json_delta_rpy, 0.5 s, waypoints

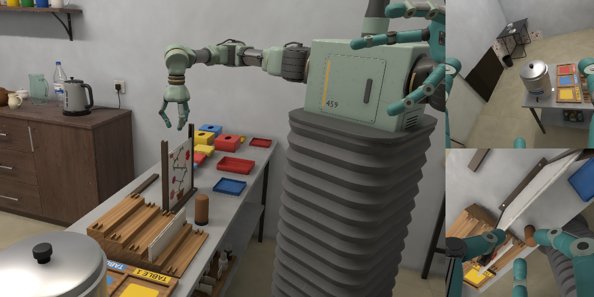R 258 -566 337, 0 0 -100, -68 73 0, 39, tips 0 -28 147, 23 14 146, -24 14 147. L 422 210 657, 74 -61 -29, -59 -79 15, 142, tips 0 82 147, 71 -41 147, -71 -41 147. Base. Camera 957 450 694, -64 -69 -34, -75 66 4

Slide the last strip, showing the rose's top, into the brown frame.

{"right": {"position": {"x": 65.7, "y": 56.9, "z": 7.9}, "rotation": {"roll": -0.1, "pitch": 0.1, "yaw": 43.1}, "grip": 0.27, "thumb": {"thumb_x": 0.0, "thumb_y": 0.3, "thumb_z": -0.3}, "index": {"index_x": 0.7, "index_y": 0.7, "index_z": -0.6}, "middle": {"middle_x": 0.5, "middle_y": -0.4, "middle_z": 0.1}}, "left": {"position": {"x": 0.1, "y": 0.4, "z": -0.1}, "rotation": {"roll": -0.1, "pitch": -0.1, "yaw": 0.0}}, "base": {"forward": 0.1, "left": 0.2, "turn_left": 0.0}}
